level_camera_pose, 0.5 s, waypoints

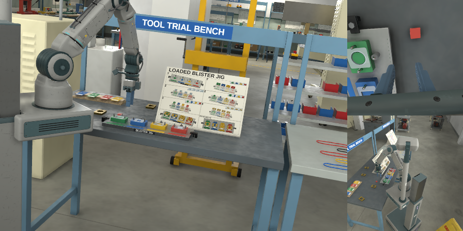R -164 500 1970, 0 100 0, 21 0 98, 36. Base. Camera 1423, 3 26 96, 99 -11 0
R459625742500600500521500598036 B500500500

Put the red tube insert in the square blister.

R448633752500600500520500598036
